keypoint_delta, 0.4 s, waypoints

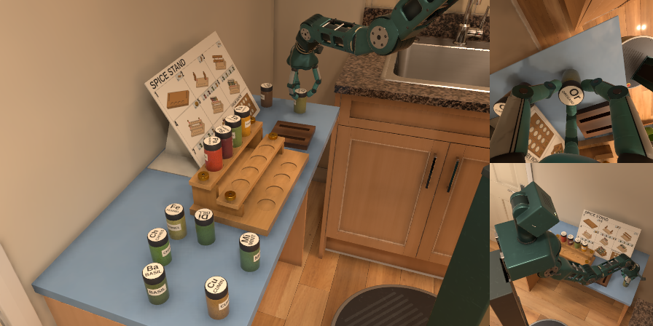R 170 606 1272, 0 100 0, 29 0 -96, 37, tips 0 -27 153, 23 13 152, -24 14 153. Base. Camera 680, -2 57 82, 100 3 0

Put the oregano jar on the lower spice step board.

R476471441504501486495501516t500512495i486492493m515491494 B500500500
